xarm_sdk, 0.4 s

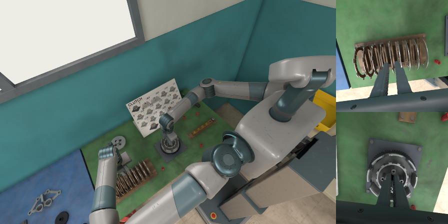R 427 246 84, 0 0 -100, -100 1 0, 6. L 392 575 170, 1 0 -100, -1 -100 0, 16. Base. Camera -1 473 1065, 53 -30 -80, -57 -82 -8
right.set_servo_cartesian([427.4, 246.3, 84.4, 180.0, 0.0, -90.5])
right.set_gripper_position(42)
left.set_servo_cartesian([392.0, 575.2, 170.3, -180.0, -0.3, -0.5])
left.set_gripper_position(106)
base.move(0.0, 0.0, 0.0)

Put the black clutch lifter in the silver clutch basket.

right.set_servo_cartesian([427.5, 245.9, 82.8, 180.0, 0.0, -90.5])
right.set_gripper_position(0)
left.set_servo_cartesian([392.1, 575.0, 170.4, -180.0, -0.3, -0.6])
base.move(0.1, 0.0, 0.0)
